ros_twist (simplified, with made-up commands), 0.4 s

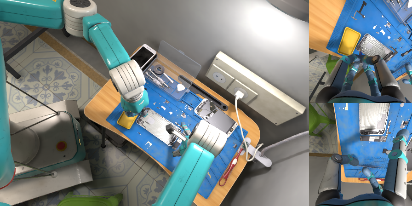R 640 -271 81, 0 0 -100, 99 -14 0, 16, tips 0 -15 111, 93 0 111, 0 14 111, -95 0 110. L 525 -94 99, 8 -7 -99, 89 45 4, 4, tips 0 9 123, 9 0 123, 0 -9 123, -10 0 124. Base. Camera 474 -329 785, 15 33 -93, 95 -30 5

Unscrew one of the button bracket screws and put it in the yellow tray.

right_twist: {linear: {x: 0.000, y: 0.000, z: 0.000}, angular: {x: 0.00, y: 0.00, z: 0.00}}
right_gripper: {position: 0.016}
right_thumb: {thumb_x: 0.000, thumb_y: 0.000, thumb_z: 0.000}
right_index: {index_x: 0.000, index_y: 0.000, index_z: 0.000}
right_middle: {middle_x: 0.000, middle_y: 0.000, middle_z: 0.000}
right_ring: {ring_x: 0.000, ring_y: 0.000, ring_z: 0.000}
left_twist: {linear: {x: -0.007, y: 0.001, z: -0.001}, angular: {x: 0.18, y: -0.12, z: -2.14}}
left_gripper: {position: 0.000}
left_thumb: {thumb_x: 0.000, thumb_y: -0.007, thumb_z: -0.005}
left_index: {index_x: -0.012, index_y: 0.002, index_z: -0.009}
left_middle: {middle_x: 0.003, middle_y: 0.012, middle_z: -0.010}
left_ring: {ring_x: 0.012, ring_y: 0.002, ring_z: -0.010}
cmd_vel: {linear: {x: 0.000, y: 0.000}, angular: {z: 0.000}}
